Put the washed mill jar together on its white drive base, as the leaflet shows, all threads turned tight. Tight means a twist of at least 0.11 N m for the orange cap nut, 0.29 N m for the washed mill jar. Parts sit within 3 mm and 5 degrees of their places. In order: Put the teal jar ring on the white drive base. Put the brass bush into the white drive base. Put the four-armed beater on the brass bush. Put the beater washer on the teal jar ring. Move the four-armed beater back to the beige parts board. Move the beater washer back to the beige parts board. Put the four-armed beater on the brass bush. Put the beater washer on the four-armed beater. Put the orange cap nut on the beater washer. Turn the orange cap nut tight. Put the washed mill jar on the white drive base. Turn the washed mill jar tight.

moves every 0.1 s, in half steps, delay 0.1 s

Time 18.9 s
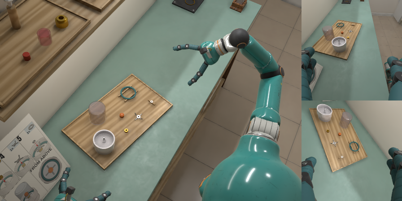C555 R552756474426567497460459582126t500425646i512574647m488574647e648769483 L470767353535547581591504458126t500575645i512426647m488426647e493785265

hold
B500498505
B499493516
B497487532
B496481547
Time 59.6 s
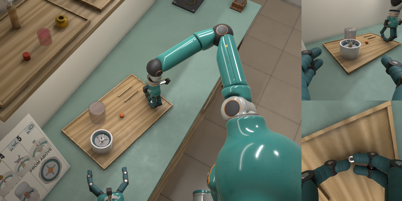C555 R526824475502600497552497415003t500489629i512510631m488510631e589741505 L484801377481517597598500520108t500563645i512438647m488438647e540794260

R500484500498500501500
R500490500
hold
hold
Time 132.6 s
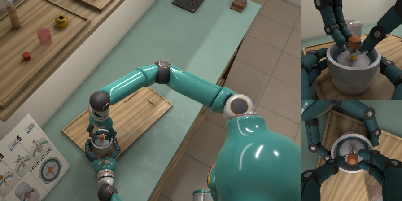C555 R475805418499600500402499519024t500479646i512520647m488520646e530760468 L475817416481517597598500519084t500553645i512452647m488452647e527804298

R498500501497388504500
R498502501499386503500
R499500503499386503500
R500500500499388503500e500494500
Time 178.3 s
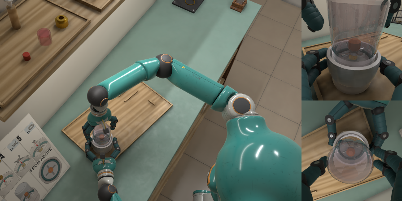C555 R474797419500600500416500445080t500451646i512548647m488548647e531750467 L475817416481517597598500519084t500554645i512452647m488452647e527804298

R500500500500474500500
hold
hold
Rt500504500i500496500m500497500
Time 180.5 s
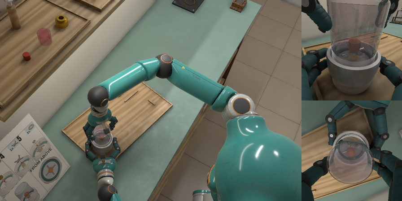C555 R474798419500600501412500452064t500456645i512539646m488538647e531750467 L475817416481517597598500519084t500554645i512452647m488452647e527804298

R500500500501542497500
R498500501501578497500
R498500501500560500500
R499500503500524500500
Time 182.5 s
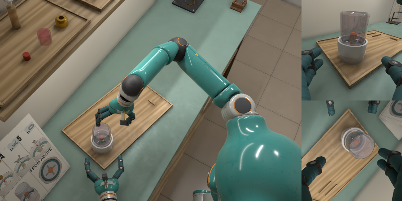C555 R488780420469595500406469484095t500443646i512556647m488556647e543741481 L480812392481517597598499519109t500564645i512438647m488439647e533802276

R522498500499498512500 L502498481
L498500496500500500500
L498500501
hold
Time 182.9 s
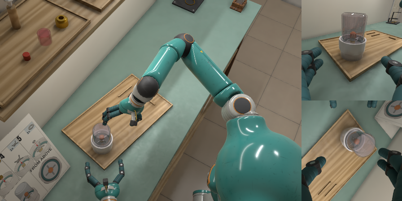C555 R492779420460592498410461484095t500443646i512556647m488556647e549740486 L480812389481517597598500519108t500563645i512438647m488439647e536802273

hold
hold
hold
hold
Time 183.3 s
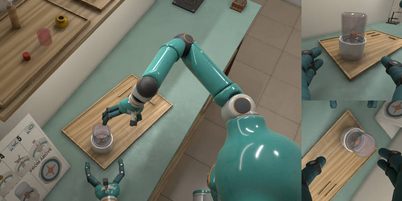C555 R492779420461592498409461484095t500443646i512556647m488556647e549740486 L480812389481517597598500519108t500563645i512438647m488439647e535802273

hold
hold
hold
hold
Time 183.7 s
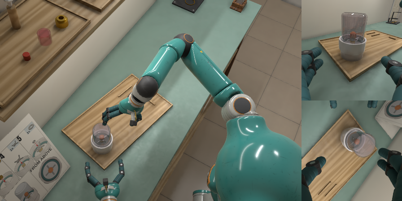C555 R492779420461592498409461484095t500443646i512556647m488556647e549740486 L480812389481517597598500519108t500563645i512438647m488439647e535802273

done
